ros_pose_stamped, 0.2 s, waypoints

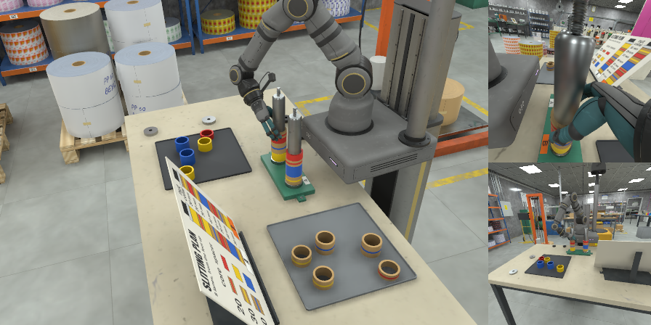R 265 -79 918, -54 28 -79, 47 88 0, 64, tips 12 1 104, 18 77 105, 3 77 105. Base. Camera 740 984 1646, -25 -77 -59, -93 35 -5
pose: {position: {x: 0.2650, y: -0.0790, z: 0.9179}, orientation: {x: -0.227, y: -0.920, z: -0.078, w: 0.311}}
gripper: {position: 0.0642}
thumb: {thumb_x: 0.0124, thumb_y: 0.0006, thumb_z: 0.1045}
index: {index_x: 0.0178, index_y: 0.0774, index_z: 0.1053}
middle: {middle_x: 0.0030, middle_y: 0.0773, middle_z: 0.1053}
base: {forward: 0.0000, left: 0.0000, turn_left: 0.000}

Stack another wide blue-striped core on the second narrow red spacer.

pose: {position: {x: 0.2846, y: -0.0848, z: 0.9227}, orientation: {x: -0.227, y: -0.920, z: -0.078, w: 0.311}}
gripper: {position: 0.0640}
thumb: {thumb_x: 0.0125, thumb_y: 0.0003, thumb_z: 0.1045}
index: {index_x: 0.0178, index_y: 0.0776, index_z: 0.1053}
middle: {middle_x: 0.0030, middle_y: 0.0776, middle_z: 0.1053}
base: {forward: 0.0008, left: 0.0004, turn_left: 0.000}
